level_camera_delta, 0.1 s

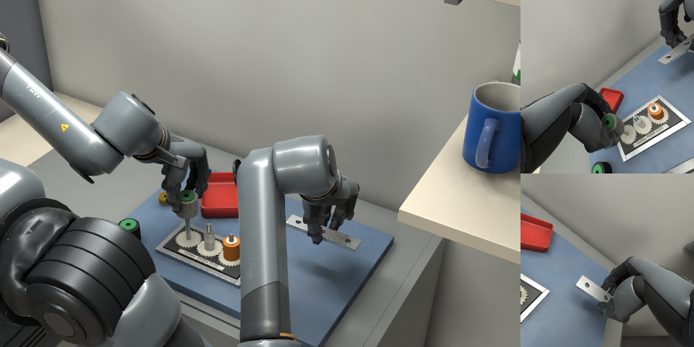R 108 766 910, 0 100 0, 53 0 85, 19, tips 16 27 123, 25 63 125, 6 63 124, -14 43 56. L -113 756 977, 0 100 0, -51 0 -86, 31, tips 17 -20 123, 25 -68 124, 6 -67 124, -13 -42 57. Camera 885, 1 59 81, 100 -1 0

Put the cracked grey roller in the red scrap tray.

R500500500500500500485t502514497i499493498m500493497r500500500 L508496519500500500485t501490498i499506498m500504498r500501500
